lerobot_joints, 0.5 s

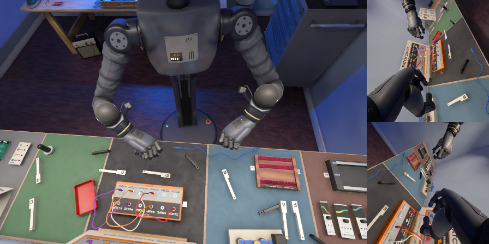R joints 21 33 -10 128 57 -84 -44, 484 -169 282, 48 -4 -88, 24 97 9, 15, tips 17 26 106, 17 68 108, 6 44 74, -10 40 66, -22 39 60. L joints 26 32 -15 128 57 -89 -33, 472 152 286, 37 5 -93, -29 95 -7, 10, tips 17 -29 105, 18 -65 107, 7 -44 73, -10 -40 66, -21 -39 59. Torso joints 843. Base. Camera 698 -14 944, -47 -1 -88, 8 99 -6
{"right_j1.pos": 20.7, "right_j2.pos": 32.7, "right_j3.pos": -10.3, "right_j4.pos": 128.3, "right_j5.pos": 56.6, "right_j6.pos": -84.4, "right_j7.pos": -43.7, "right_grip.pos": 16, "right_thumb_x.pos": 17.2, "right_thumb_y.pos": 25.9, "right_thumb_z.pos": 106.4, "right_index_x.pos": 17.3, "right_index_y.pos": 68.3, "right_index_z.pos": 108.0, "right_middle_x.pos": 6.3, "right_middle_y.pos": 44.0, "right_middle_z.pos": 73.9, "right_ring_x.pos": -9.9, "right_ring_y.pos": 40.3, "right_ring_z.pos": 66.0, "right_little_x.pos": -21.6, "right_little_y.pos": 39.3, "right_little_z.pos": 59.6, "left_j1.pos": 25.9, "left_j2.pos": 32.3, "left_j3.pos": -15.2, "left_j4.pos": 128.1, "left_j5.pos": 57.1, "left_j6.pos": -89.3, "left_j7.pos": -33.3, "left_grip.pos": 11, "left_thumb_x.pos": 17.2, "left_thumb_y.pos": -29.1, "left_thumb_z.pos": 105.4, "left_index_x.pos": 17.6, "left_index_y.pos": -64.9, "left_index_z.pos": 106.6, "left_middle_x.pos": 6.5, "left_middle_y.pos": -43.7, "left_middle_z.pos": 73.4, "left_ring_x.pos": -9.7, "left_ring_y.pos": -40.3, "left_ring_z.pos": 65.8, "left_little_x.pos": -21.4, "left_little_y.pos": -39.1, "left_little_z.pos": 59.1, "t1.pos": 843.3, "forward.pos": 0.0, "left.pos": 0.0, "turn_left.pos": 0.0}

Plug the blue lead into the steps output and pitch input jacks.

{"right_j1.pos": 20.8, "right_j2.pos": 32.7, "right_j3.pos": -10.3, "right_j4.pos": 128.3, "right_j5.pos": 56.6, "right_j6.pos": -84.5, "right_j7.pos": -43.6, "right_grip.pos": 15, "right_thumb_x.pos": 17.2, "right_thumb_y.pos": 26.0, "right_thumb_z.pos": 106.4, "right_index_x.pos": 17.5, "right_index_y.pos": 68.9, "right_index_z.pos": 108.0, "right_middle_x.pos": 6.3, "right_middle_y.pos": 44.0, "right_middle_z.pos": 74.0, "right_ring_x.pos": -9.9, "right_ring_y.pos": 40.3, "right_ring_z.pos": 66.2, "right_little_x.pos": -21.4, "right_little_y.pos": 39.3, "right_little_z.pos": 59.6, "left_j1.pos": 35.2, "left_j2.pos": 26.5, "left_j3.pos": -25.6, "left_j4.pos": 123.8, "left_j5.pos": 57.8, "left_j6.pos": -101.1, "left_j7.pos": -11.2, "left_grip.pos": 11, "left_thumb_x.pos": 17.7, "left_thumb_y.pos": -28.2, "left_thumb_z.pos": 106.2, "left_index_x.pos": 18.0, "left_index_y.pos": -64.9, "left_index_z.pos": 107.3, "left_middle_x.pos": 6.5, "left_middle_y.pos": -43.7, "left_middle_z.pos": 74.4, "left_ring_x.pos": -9.7, "left_ring_y.pos": -40.2, "left_ring_z.pos": 66.8, "left_little_x.pos": -21.4, "left_little_y.pos": -39.0, "left_little_z.pos": 60.1, "t1.pos": 842.5, "forward.pos": 0.0, "left.pos": 0.0, "turn_left.pos": 0.0}
